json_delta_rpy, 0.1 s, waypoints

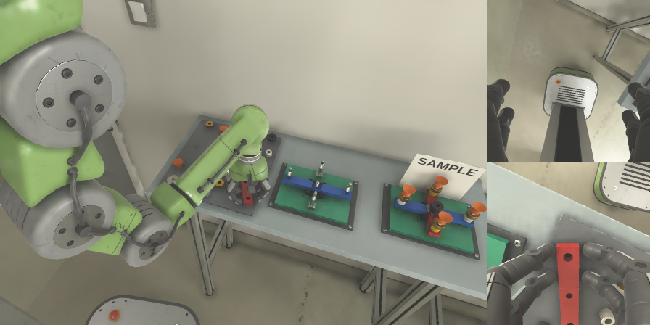R 350 -366 29, 0 0 -100, -25 97 0, 31, tips 18 -23 147, 18 24 146, -18 24 146, -18 -24 146. L 416 94 168, 0 0 -100, 17 -98 0, 126, tips 18 74 147, 18 -74 147, -18 -74 147, -18 74 147. Base. Camera -157 -431 721, 67 10 -74, 15 -99 0

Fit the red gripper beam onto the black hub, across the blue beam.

{"right": {"position": {"x": 0.0, "y": -0.3, "z": -6.6}, "rotation": {"roll": -0.1, "pitch": 0.0, "yaw": 0.6}, "grip": 0.16, "thumb": {"thumb_x": 0.0, "thumb_y": 6.7, "thumb_z": 0.0}, "index": {"index_x": 0.0, "index_y": -5.4, "index_z": 0.0}, "middle": {"middle_x": 0.0, "middle_y": -5.4, "middle_z": 0.0}, "ring": {"ring_x": 0.0, "ring_y": 6.7, "ring_z": 0.0}}, "left": {"position": {"x": -0.9, "y": -0.3, "z": -0.6}, "rotation": {"roll": -0.3, "pitch": 0.1, "yaw": -0.3}}, "base": {"forward": 0.8, "left": 0.0, "turn_left": 0.0}}
